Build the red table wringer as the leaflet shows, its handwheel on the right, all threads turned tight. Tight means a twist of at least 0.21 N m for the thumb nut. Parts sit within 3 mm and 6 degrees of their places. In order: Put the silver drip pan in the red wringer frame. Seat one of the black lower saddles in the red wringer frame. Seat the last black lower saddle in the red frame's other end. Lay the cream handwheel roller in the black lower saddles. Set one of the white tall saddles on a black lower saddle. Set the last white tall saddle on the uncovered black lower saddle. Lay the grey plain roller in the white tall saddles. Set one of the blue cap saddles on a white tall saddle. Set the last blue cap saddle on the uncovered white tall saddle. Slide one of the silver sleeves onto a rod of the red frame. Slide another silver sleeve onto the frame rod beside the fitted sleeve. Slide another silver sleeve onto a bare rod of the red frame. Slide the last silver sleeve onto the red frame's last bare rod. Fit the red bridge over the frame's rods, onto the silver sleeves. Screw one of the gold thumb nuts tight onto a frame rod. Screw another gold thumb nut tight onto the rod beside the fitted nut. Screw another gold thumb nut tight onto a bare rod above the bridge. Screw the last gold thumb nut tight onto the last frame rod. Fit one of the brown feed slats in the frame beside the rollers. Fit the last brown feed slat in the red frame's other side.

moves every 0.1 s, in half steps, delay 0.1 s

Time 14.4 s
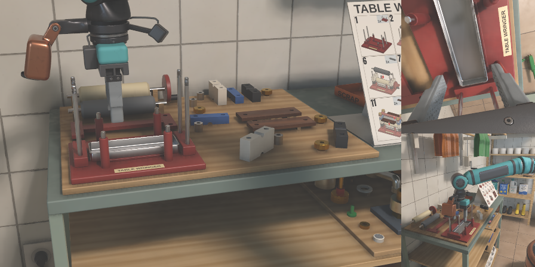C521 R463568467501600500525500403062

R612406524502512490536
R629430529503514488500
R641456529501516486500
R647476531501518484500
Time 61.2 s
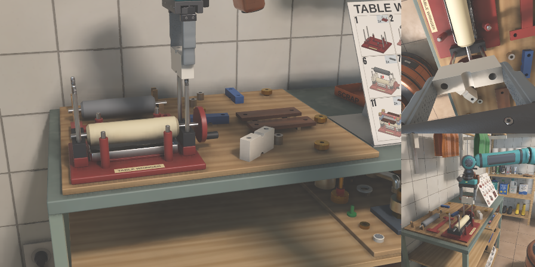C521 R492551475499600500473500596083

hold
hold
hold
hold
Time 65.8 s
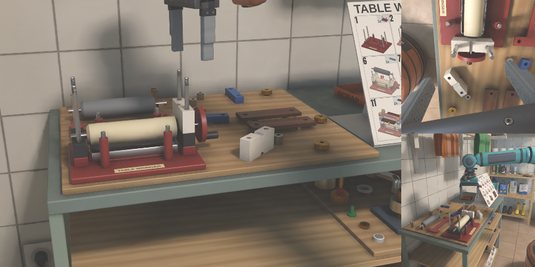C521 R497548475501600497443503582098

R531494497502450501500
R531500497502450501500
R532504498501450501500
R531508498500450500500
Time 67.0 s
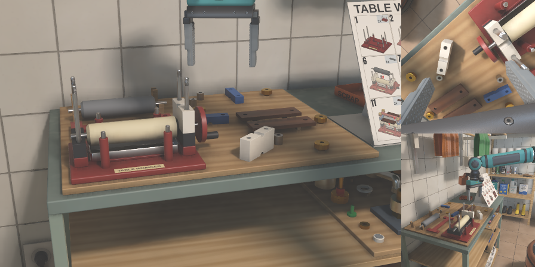C521 R510555474501600499401501511098

R530528499500450500500
R530530497500450500500
R530530497500450502500
R530532497502450502500
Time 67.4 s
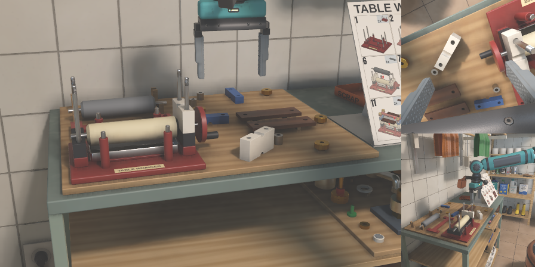C521 R514560474501600499402501482098

R531534499502450502500
R530536497500450500500
R530536499500450500500
R529538497500450500500
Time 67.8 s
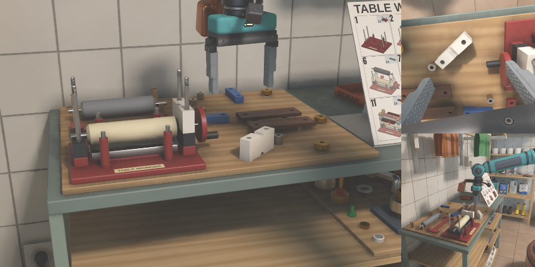C521 R519566474501600499410501456098

R530540497499450502500
R530544497499452502500
R528546498499452502500
R527546498500456500500
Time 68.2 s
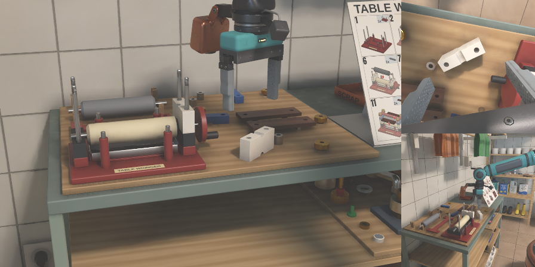C521 R523573474501600499426500433098

R521544498500464500500
R516534499500476500500
R509520498
hold
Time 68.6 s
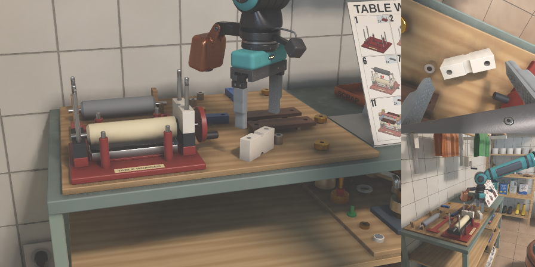C521 R526579474501600499438500421098

hold
hold
R500508500501500502500
R500520500
R500532500
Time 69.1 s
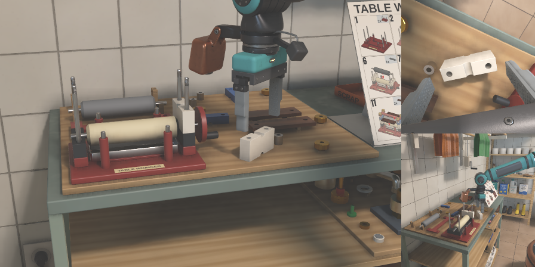C521 R526580474501600500439500421098

R503538500
R502536499
R502530499
R502518499
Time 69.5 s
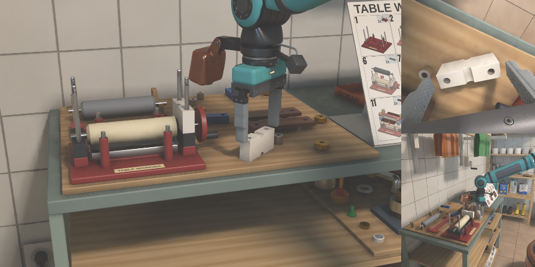C521 R526587474500600500439500421098

R502510499
hold
hold
R502500499500500500481
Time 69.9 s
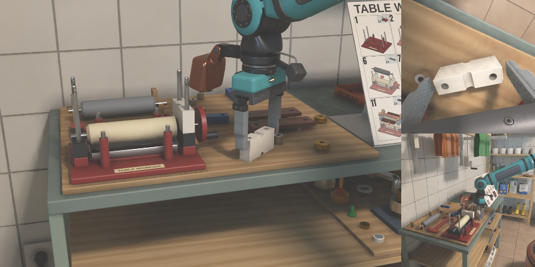C521 R526589474500600500439500421098

hold
hold
hold
R502494499
R502474499500500500494
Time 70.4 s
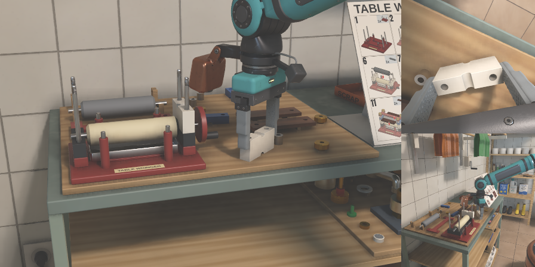C521 R526589474500600500439500421083

R502448499
R495412496501496502500
R485386497501494502500
R472372494500490500500
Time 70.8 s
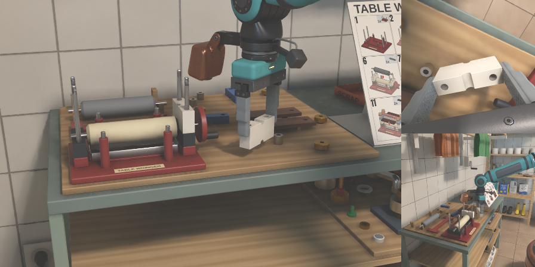C521 R525578474500600500440500420083

R458370494500486500500
R441376491500480500500
R426384488500474500500
R408398484500470500500
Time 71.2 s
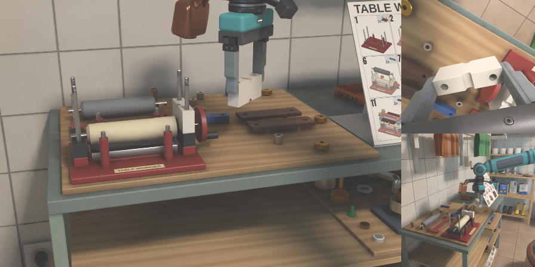C521 R516558472500600500448500415083

R396410483498466501500
R385426481498462501500
R378438482498458501500
R372452480500456500500
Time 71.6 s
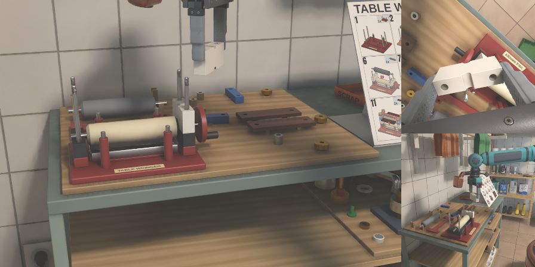C521 R498545470500600500467500406083

R367464479500456500500
R367476478501456502500
R366486478498456502500
R365496478498454502500
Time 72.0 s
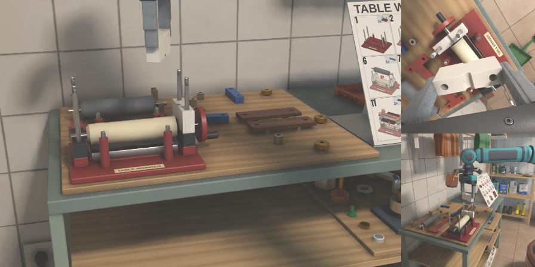C521 R477541467501600500491500400083

R364506478498454502500
R367518479500456500500
R375526479500458500500
R401534484500466500500
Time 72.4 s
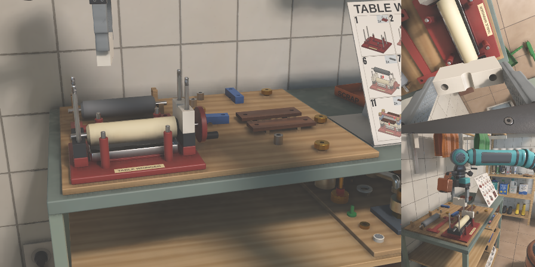C521 R455543464501600500516500401083

R433536487500476502500
R465526492
hold
hold
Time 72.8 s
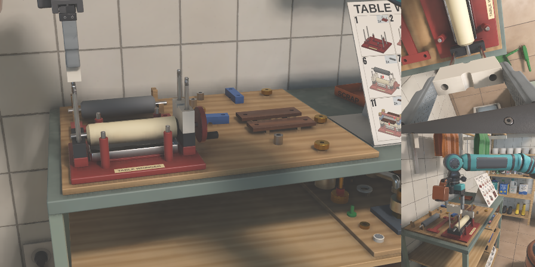C521 R446548462500600500526500404083

hold
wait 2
R502498501
R504504501501500498500
R503508503
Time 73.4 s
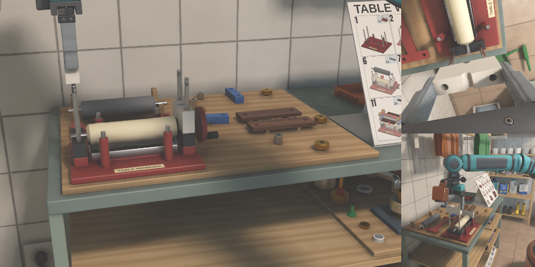C521 R446549462500600500526500404083

R504510501
R502510501
R502510499
R502508499
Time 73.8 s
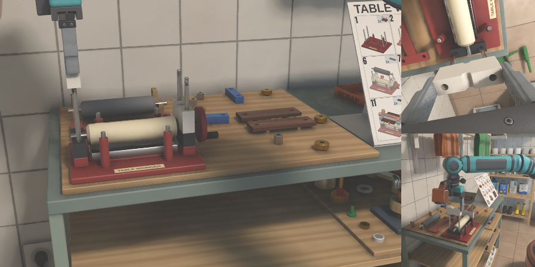C521 R446551463501600500526500404083

hold
hold
hold
hold
R502510499
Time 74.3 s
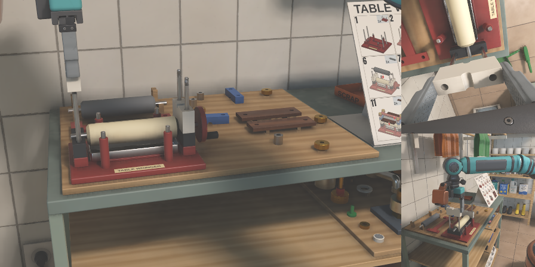C521 R446552463501600500526500404083

R502524499
R502540499
R502554499
R502568499
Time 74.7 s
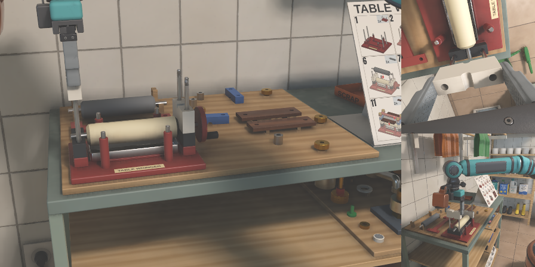C521 R446558463501600500526499404083

R502578499
R502578499
R502570499
R502550499
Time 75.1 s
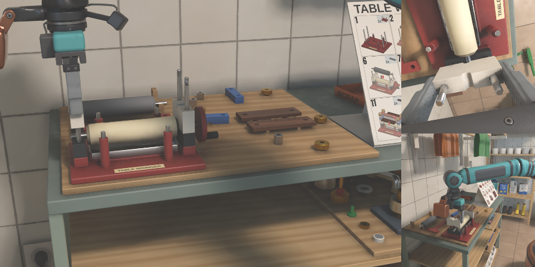C521 R446571463501600500526499404083

R504530499
R502512499
hold
hold
